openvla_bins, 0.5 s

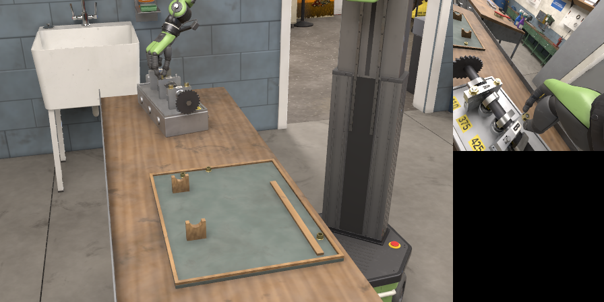R -222 -264 1828, 1 91 42, -73 29 -61, 6, tips 9 32 125, 23 62 126, 7 44 70, -11 42 62. Base. Camera 1562, -1 -90 -43

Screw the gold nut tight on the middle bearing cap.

128 128 128 128 128 128 0 135 135 128 125 120 126 128 128 128 128 128 128 128 128 128
